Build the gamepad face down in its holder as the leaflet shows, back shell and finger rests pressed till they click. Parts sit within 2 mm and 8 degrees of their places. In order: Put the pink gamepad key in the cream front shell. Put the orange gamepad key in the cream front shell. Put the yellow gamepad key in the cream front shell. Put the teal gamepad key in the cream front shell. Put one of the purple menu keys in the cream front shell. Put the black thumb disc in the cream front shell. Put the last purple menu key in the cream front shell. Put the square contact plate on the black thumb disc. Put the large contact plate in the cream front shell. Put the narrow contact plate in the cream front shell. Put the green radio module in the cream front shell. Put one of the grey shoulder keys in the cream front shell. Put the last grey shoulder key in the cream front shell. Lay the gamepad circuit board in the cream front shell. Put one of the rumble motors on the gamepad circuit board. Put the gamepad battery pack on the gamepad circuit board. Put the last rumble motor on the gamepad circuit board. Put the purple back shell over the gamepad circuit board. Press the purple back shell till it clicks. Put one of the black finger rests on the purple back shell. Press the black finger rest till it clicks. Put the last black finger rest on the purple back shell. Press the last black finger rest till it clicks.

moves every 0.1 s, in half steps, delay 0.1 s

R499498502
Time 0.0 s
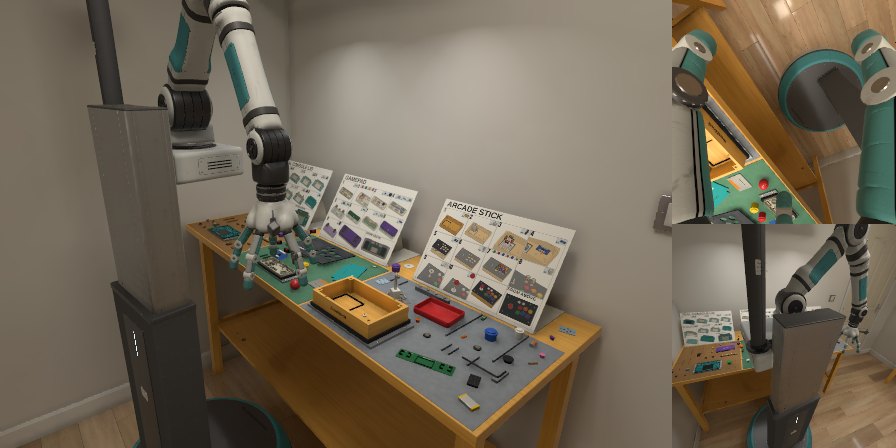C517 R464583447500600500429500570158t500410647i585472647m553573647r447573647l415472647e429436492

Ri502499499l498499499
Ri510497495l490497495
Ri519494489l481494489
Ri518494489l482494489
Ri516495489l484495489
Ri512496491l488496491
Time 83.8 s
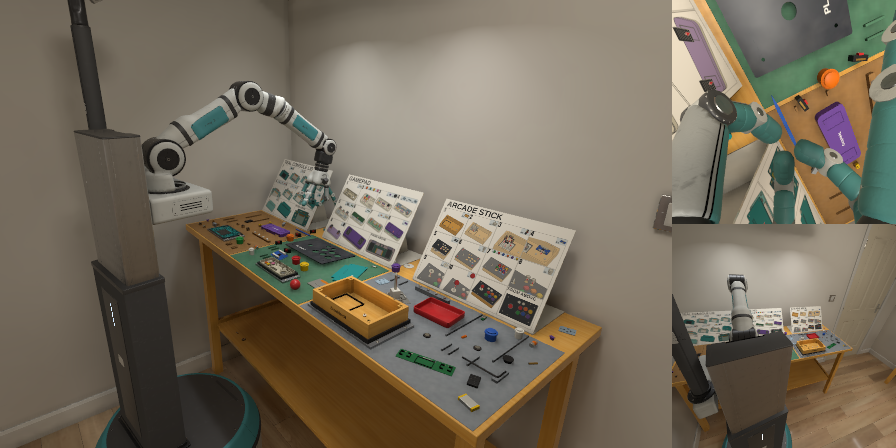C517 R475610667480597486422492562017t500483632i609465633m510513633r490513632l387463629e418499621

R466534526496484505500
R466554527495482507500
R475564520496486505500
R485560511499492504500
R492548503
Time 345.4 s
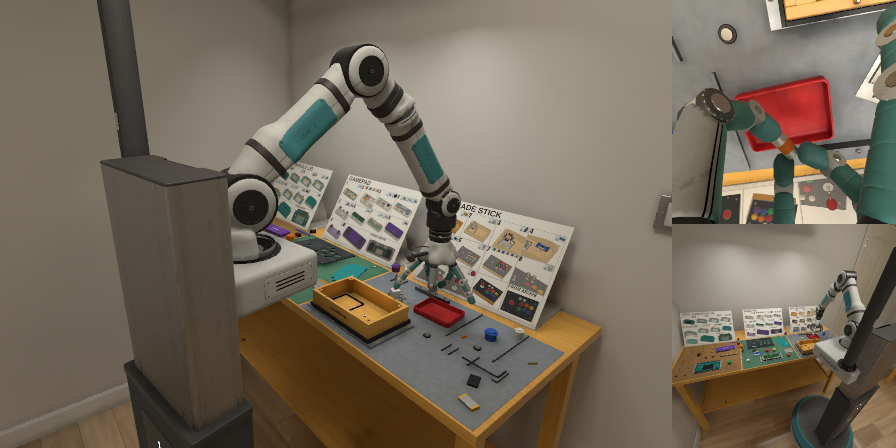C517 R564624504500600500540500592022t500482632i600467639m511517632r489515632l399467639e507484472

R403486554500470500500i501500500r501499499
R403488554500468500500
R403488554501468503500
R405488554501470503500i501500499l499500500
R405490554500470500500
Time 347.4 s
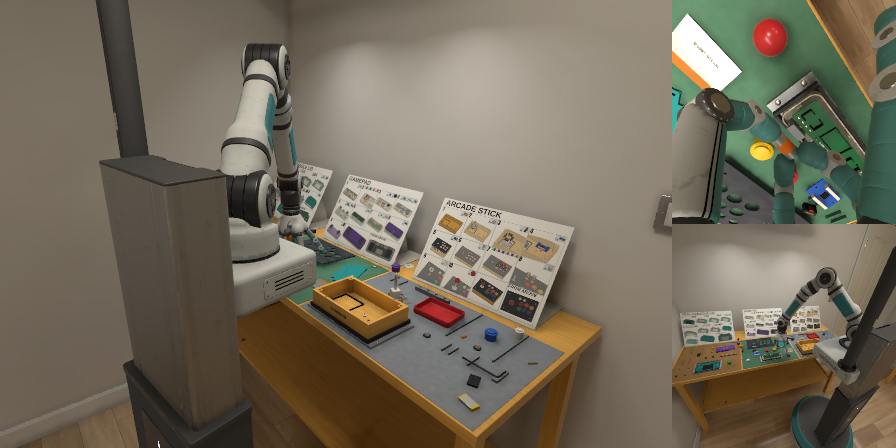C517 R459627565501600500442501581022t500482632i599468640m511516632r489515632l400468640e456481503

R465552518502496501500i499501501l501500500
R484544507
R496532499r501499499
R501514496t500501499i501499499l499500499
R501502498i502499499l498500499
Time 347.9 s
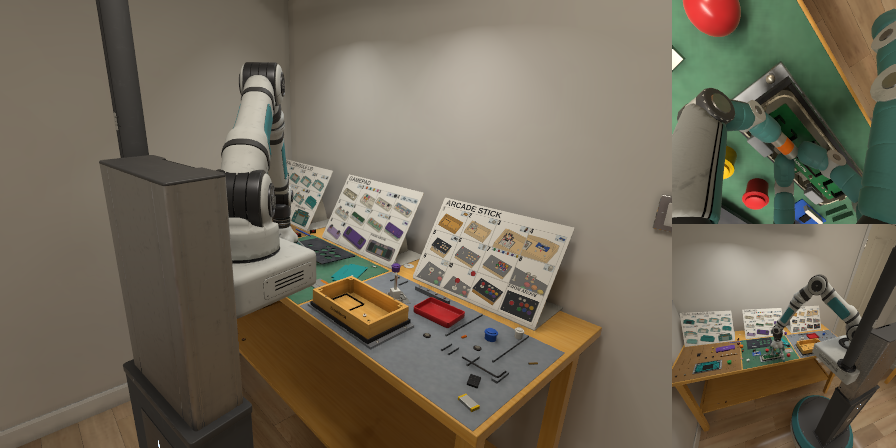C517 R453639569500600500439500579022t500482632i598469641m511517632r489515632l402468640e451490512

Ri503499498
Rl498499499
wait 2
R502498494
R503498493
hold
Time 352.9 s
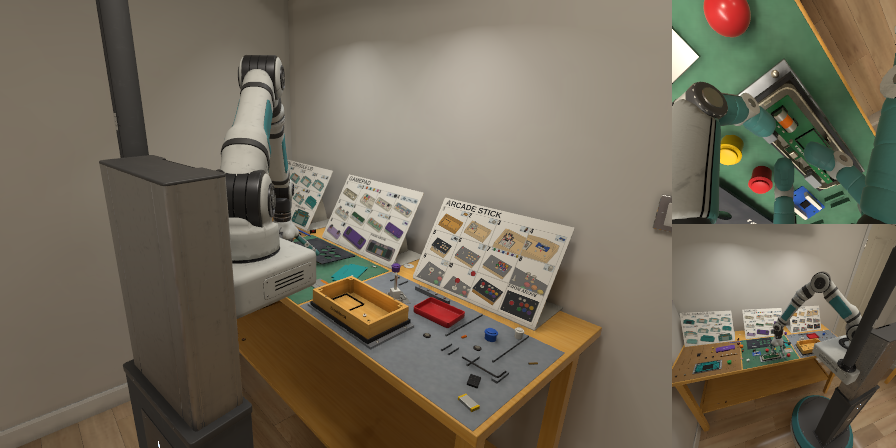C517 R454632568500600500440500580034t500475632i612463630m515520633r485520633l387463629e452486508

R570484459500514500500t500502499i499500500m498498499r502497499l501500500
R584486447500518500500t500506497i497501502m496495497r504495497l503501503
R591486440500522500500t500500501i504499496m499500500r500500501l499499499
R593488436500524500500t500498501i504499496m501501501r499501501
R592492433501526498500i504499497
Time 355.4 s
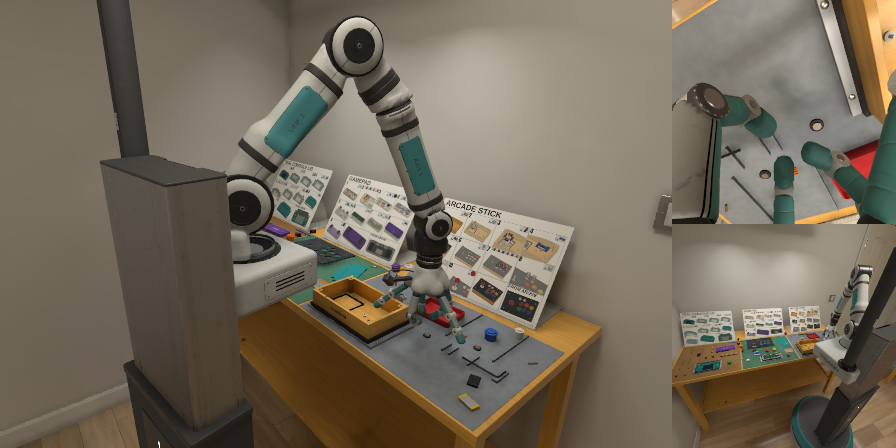C517 R552627463499600500568500573030t500477632i613464629m514518632r487518632l387463629e503475453

R538508395498528499500
R534510395498526499500
R528512397498524499500
R524514402498520499500
R518516417498516499500
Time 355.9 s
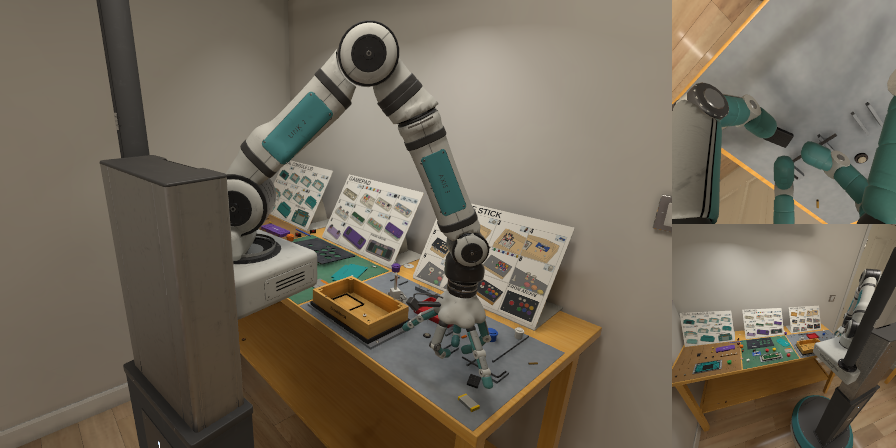C517 R562630435500600501585500553030t500477632i613464629m514518632r487518632l387463629e510480438

R514520434498512499500
R509522456
R503520475498504499500
R499512491
hold
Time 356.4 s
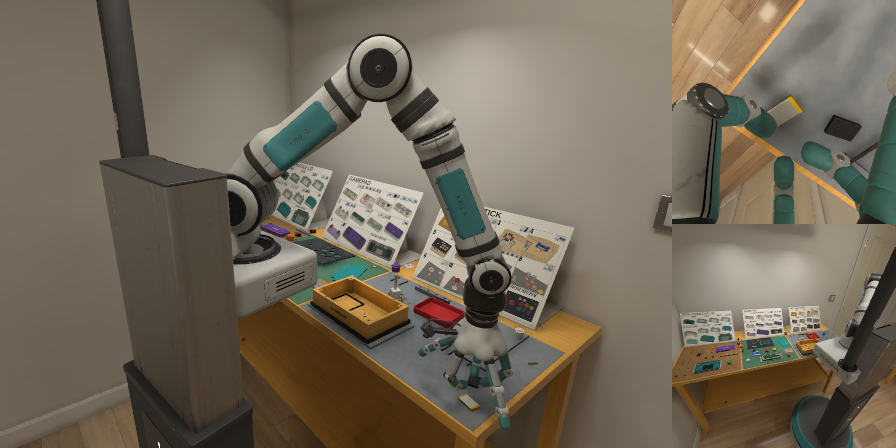C517 R566635419500600500590500544030t500477632i613464629m514518632r487518632l387463629e514486429

R497498501
hold
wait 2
R497498501
R497498503
R497498503
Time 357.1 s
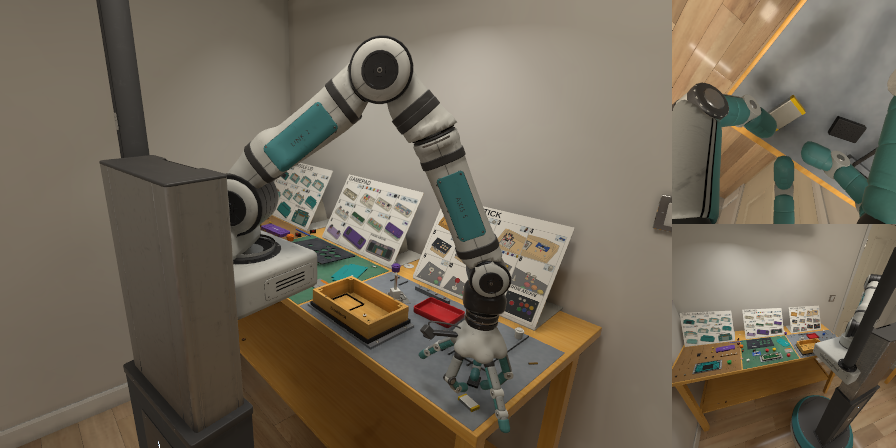C517 R566636418500600500590500544030t500477632i613464629m514518632r487518632l387463629e514486429

hold
hold
R498510499
R498522499500498500500
R498528499
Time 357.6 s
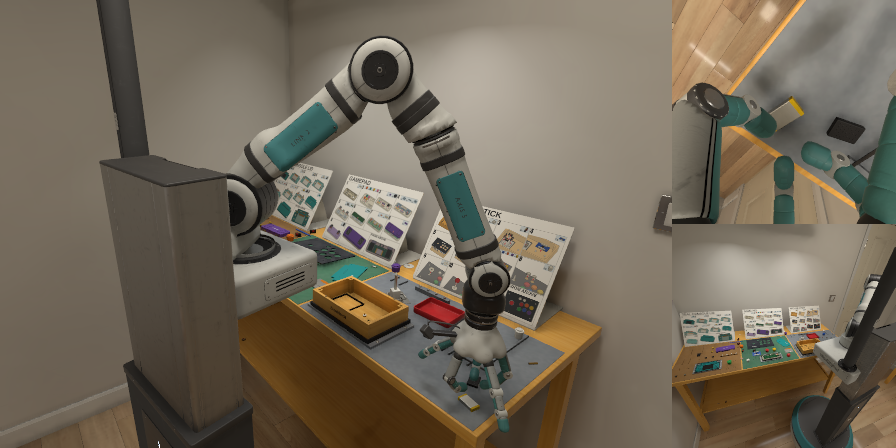C517 R566637419500600500590500544030t500477632i613464629m514518632r487518632l387463629e515486429

R500528500
R497524501
R497520501
R497514501
R498508499
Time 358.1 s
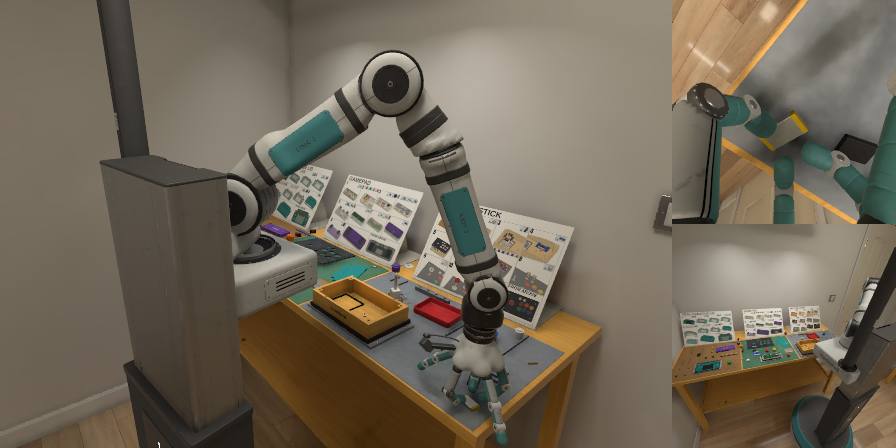C517 R566644419500600500589500545030t500477632i613464629m514518632r487518632l387463629e519492428

R498504499
hold
hold
Rt500502500m499499500r501499500
Rt500505500m497496500r503496500
hold
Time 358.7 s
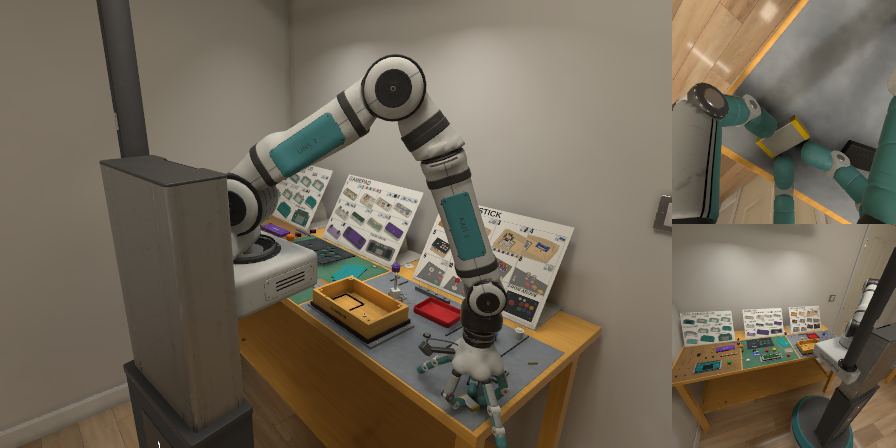C517 R566646419500600500589500545029t500477632i613464629m513518632r487518632l387463629e520493428

Rt500504500m497496500r503496500
Rt500504500m497496500r503496500
Rt500500499m500499499r500499499
Rt500502498i497501503m499498498r501498498l503501503
Ri495501504l505502505
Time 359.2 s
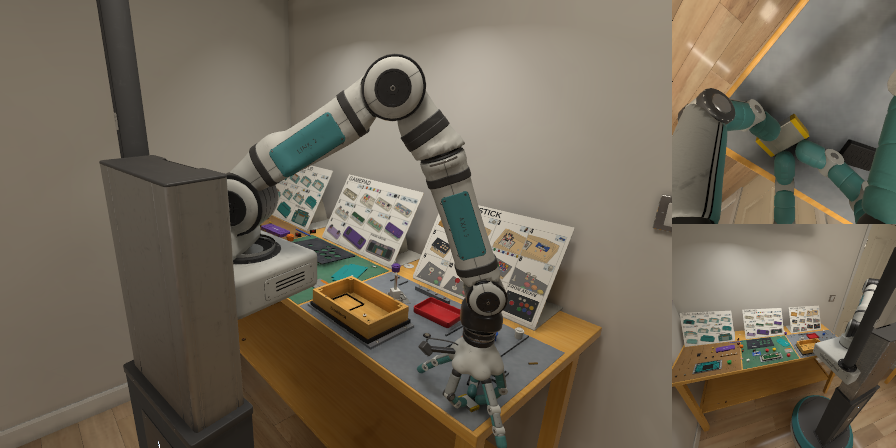C517 R566646419500600500589500545021t500481633i613464629m510515634r490515634l387463629e520493428

Rt500504498i494502505m499497498r501497498l506502505
R498496499i494502505l506502505
R498490499i494502504l506502505
R497484501i495502504l506502505
R497480501i495502504l506502504
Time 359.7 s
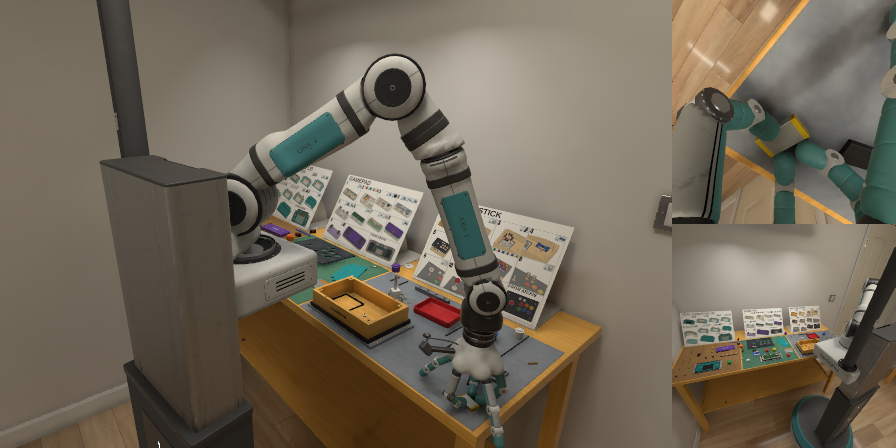C517 R566645419500600500589500545021t500481633i605466635m510515633r490515633l395466635e519492428

R499478502l503501502
R498476499i495501503
R498470499l502501501
R498464499
R497456501
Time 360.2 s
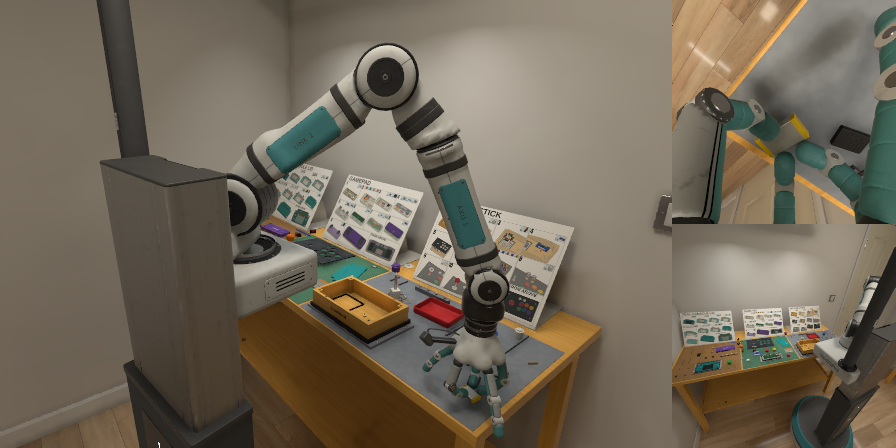C517 R566639419500600500589500545021t500481633i599468640m510515633r490515633l400467639e516488429

R497450501
R498444499
R498444499
R497462501
R497486501m500497499r500496499
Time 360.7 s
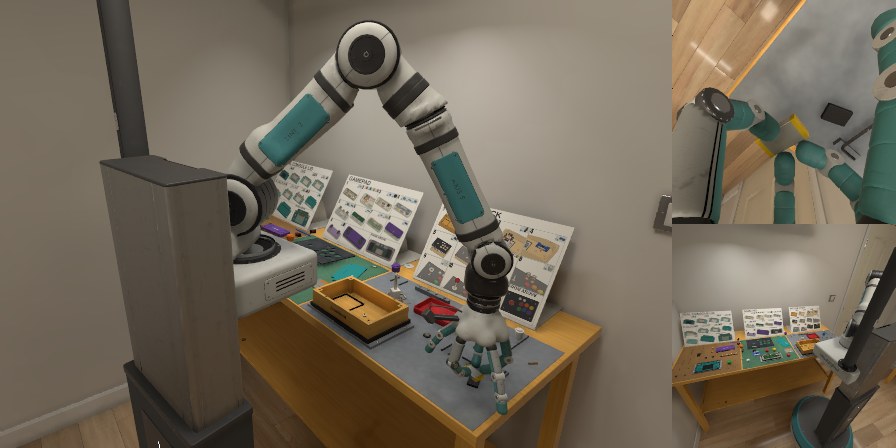C517 R566626419500600500589500545021t500481633i598468640m510515633r490515633l402468640e508480430

hold
hold
hold
hold
B500503500
B501508500
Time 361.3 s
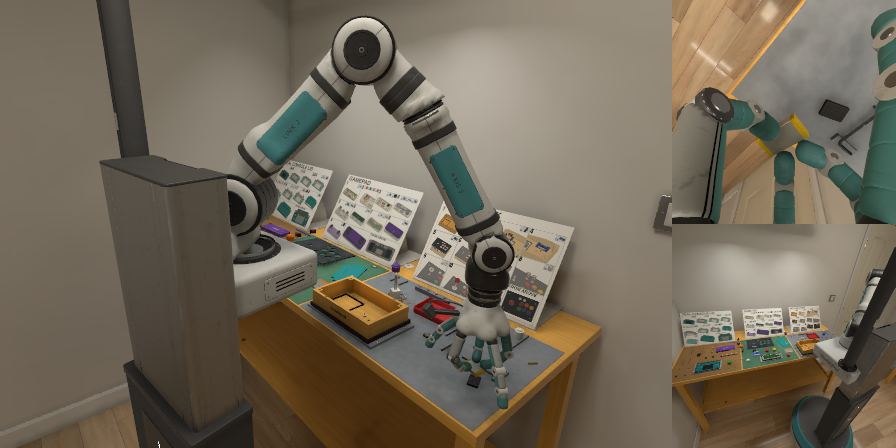C517 R566624419500600500589500545020t500481633i598468640m510515633r490514633l402468640e507479431

B501515500
B502522500
B502529500
B503534500
B503539500
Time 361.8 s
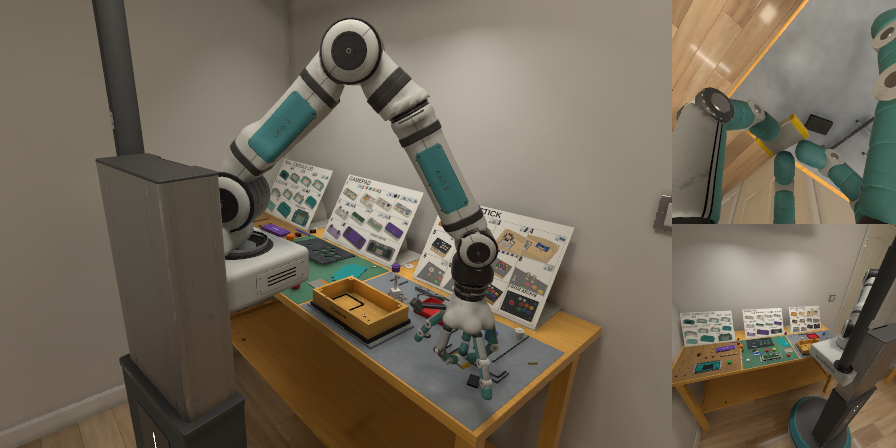C517 R560624426500600500589500545020t500481633i598468640m510515633r490514633l402468640e501479438

B504544500
B504550499
B505554499
B505558500
B505562500
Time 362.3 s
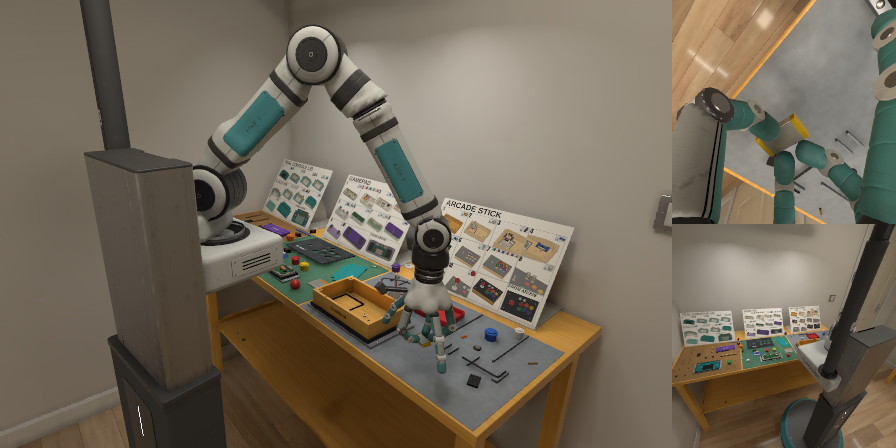C517 R543624444500600500589500545020t500481633i598468640m510515633r490514633l402468640e484479457

B505565500
B506567500
B506569500
B506571499
B506572499
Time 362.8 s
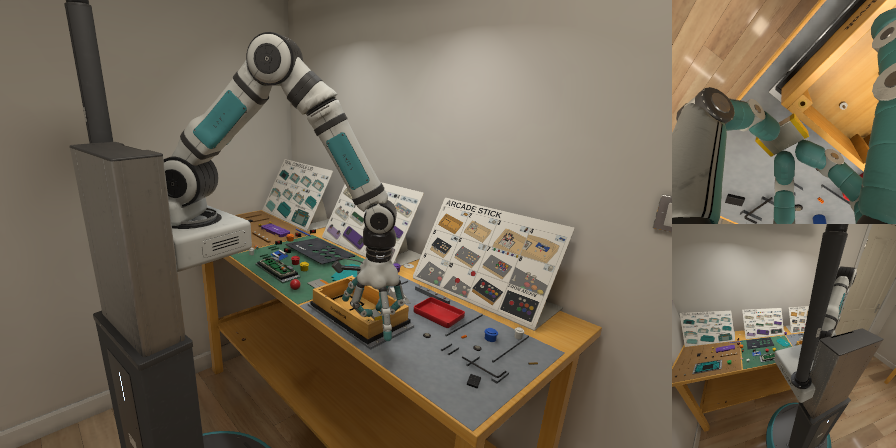C517 R519624472500600500589500545020t500481633i598468640m510515633r490514633l402468640e461479484

B506573500
B506572500
B506571500
B506570499
B506569499
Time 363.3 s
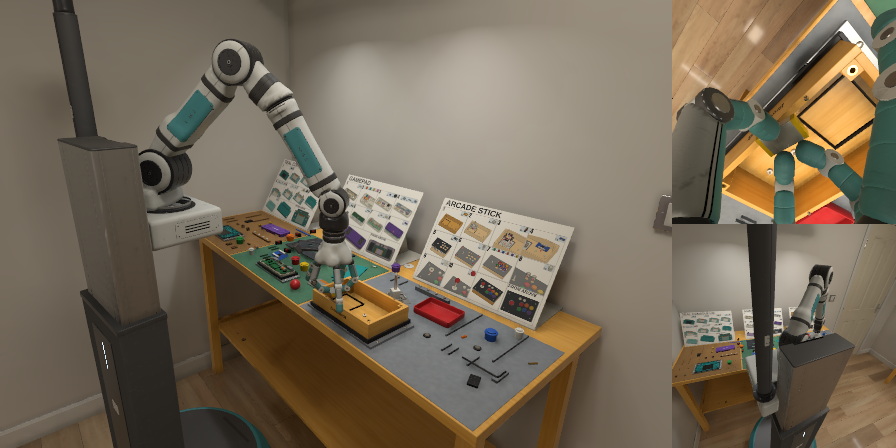C517 R493624501500600500590500544020t500481633i598468640m510515633r490514633l402468640e435479514

B506566500
B505563500
B505559500
B505555500
B504551500
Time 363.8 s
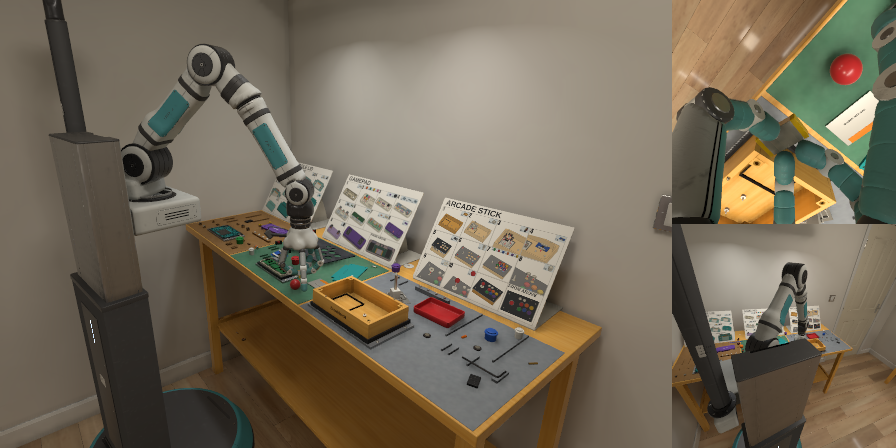C517 R470624528500600500590500544020t500481633i598468640m510515633r490514633l402468640e411479541

B504546499
B503541500
B503536500
B503530500
B502524500
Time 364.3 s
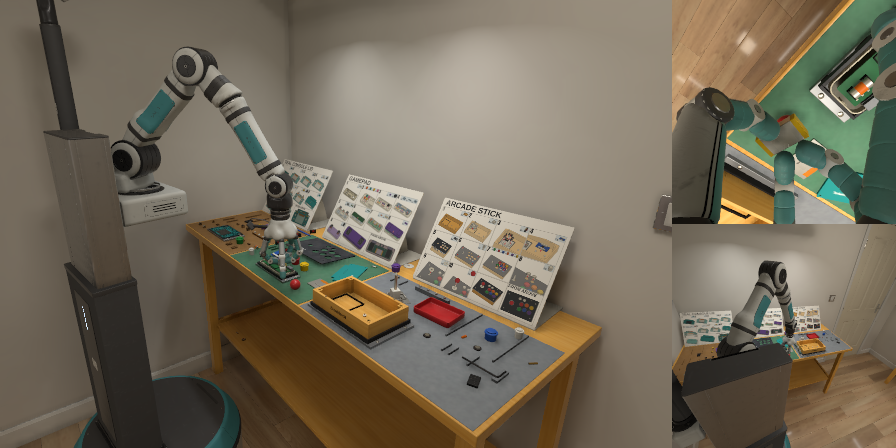C517 R453624547500600500590500544020t500481633i598468640m510515633r490514633l402468640e395479559

B501518500
B501512500
hold
Rt500504497m501497499r499496498
hold
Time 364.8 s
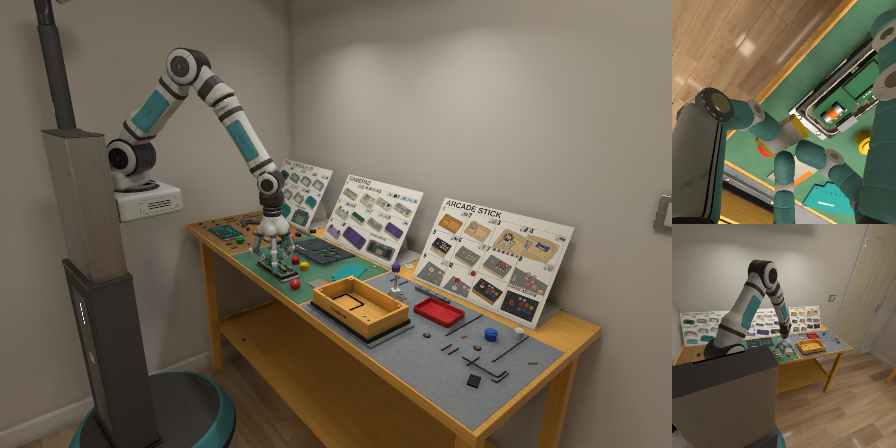C517 R448624554500600500590500544020t500481633i598468640m510515633r490514633l402468640e390479566

hold
hold
hold
R496494516500498500500
R493492534500494500500
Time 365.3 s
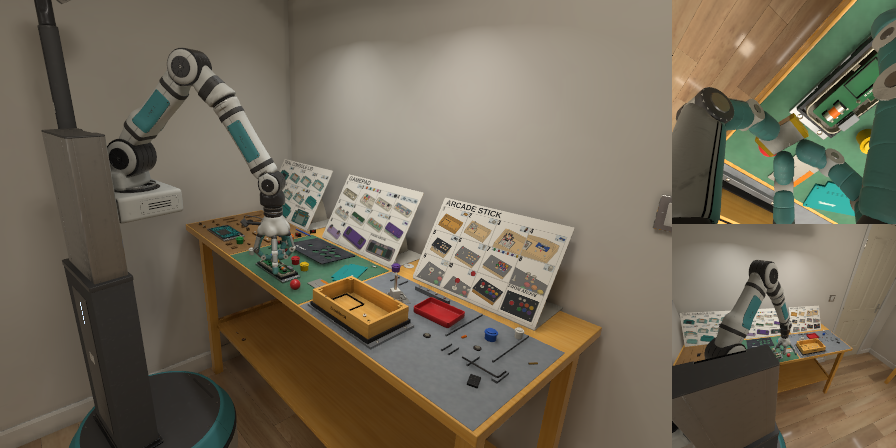C517 R448624553500600500590500544021t500480633i598468640m511514633r490514633l402468640e390479565

R489498554500486500500
R487508570500480500500
R488522579500478500500
R489532577500478500500
R490542558503484499500
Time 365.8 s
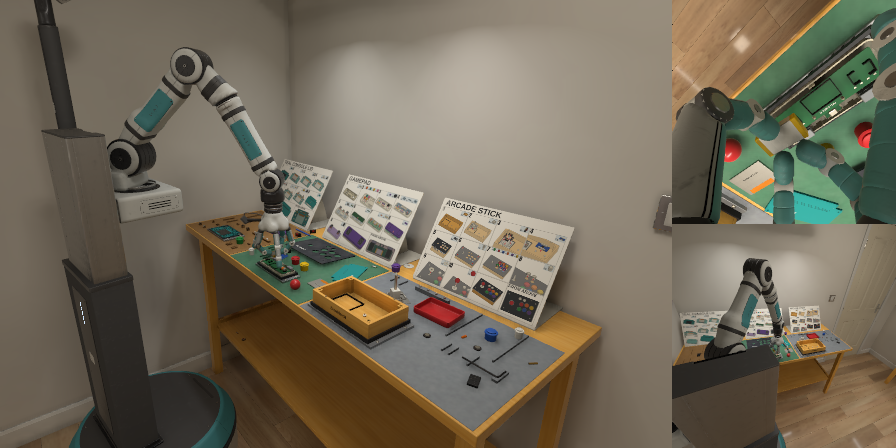C517 R446626569500600499583501556021t500480633i598468640m511514633r490514633l402468640e390478573

R492546536503492499500
R495540517
R498528506
R498514499
hold
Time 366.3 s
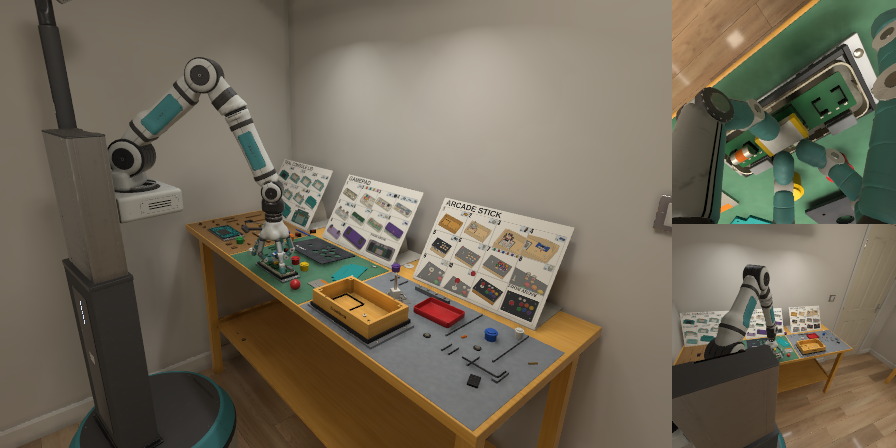C517 R445637578500600500578500562021t500480633i598468640m511514633r489514633l402468640e397484578

hold
hold
R498504499502500501500
R498508499503498503500
R499506497
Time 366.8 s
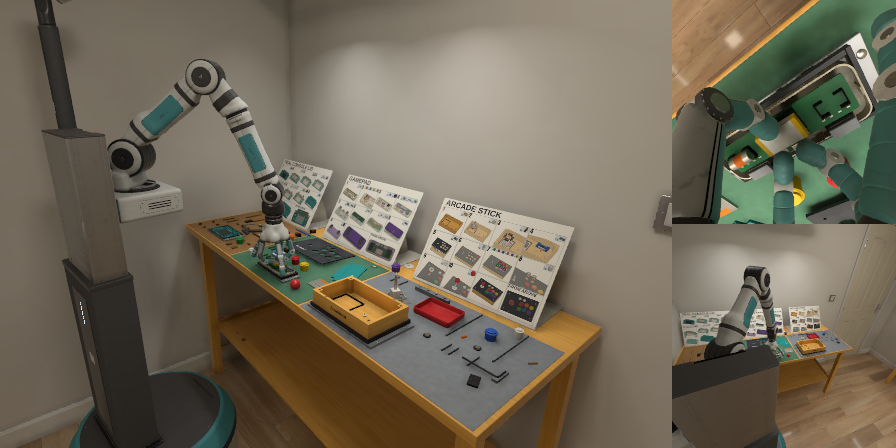C517 R445638578499600501578500563021t500480633i598468640m511514633r489514633l402468640e397485577

R499502497500500500500
R496502499
hold
R498500499
R498502499
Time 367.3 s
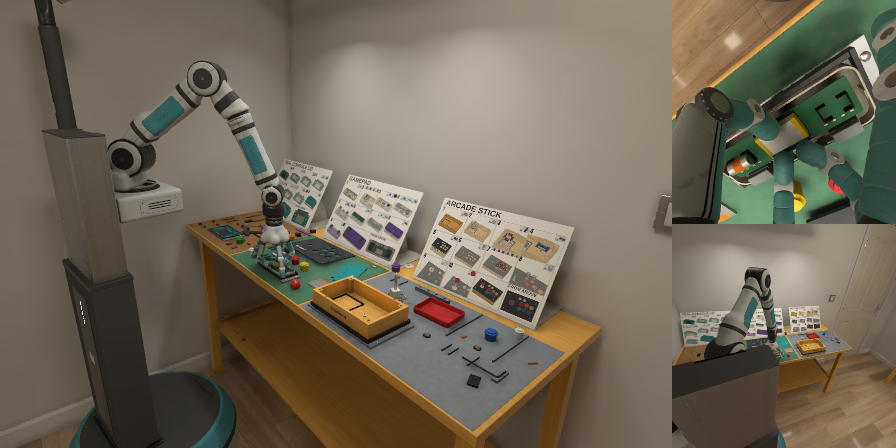C517 R445639578499600501578500563021t500480633i598468640m511514633r489514633l402468640e399486577

hold
hold
hold
hold
hold
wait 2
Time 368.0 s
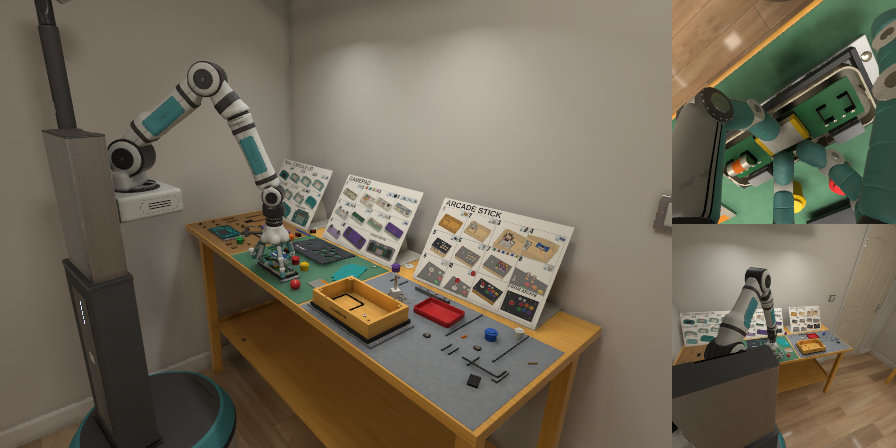C517 R445640578499600501578500563021t500481633i598468640m511515633r489514633l402468640e399486577

Rm500498499r500497498
Rt500502499m500499500r500499499
Rt500499500m501500500r499500500
hold
Rm501501500r499501500
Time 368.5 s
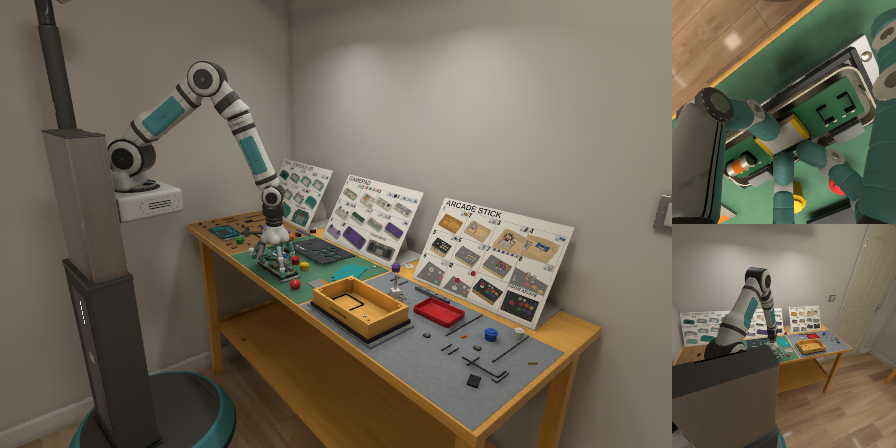C517 R445640578499600501578500563021t500481633i598468640m511515633r489515633l402468640e399486577

Rt500498500m501502500r499502500
Rt500497500i502499499m502503500r498503500l498499499
Rt500498500i508497495l492497494
Ri511497492l489496492
R498496499i510497492m500501500l489497492
